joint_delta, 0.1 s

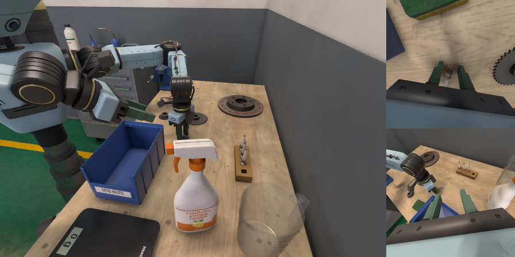R joints 103 -6 -90 63 -54 44 -30, 459 264 250, 0 82 -58, 100 0 0, 45. L joints 128 90 -136 118 86 -82 54, 324 449 19, 0 0 -100, -43 90 0, 36. Torso joints 274. Camera 866 133 489, -68 46 -57, 56 83 0

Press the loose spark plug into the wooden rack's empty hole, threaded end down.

L493499497499496510501500
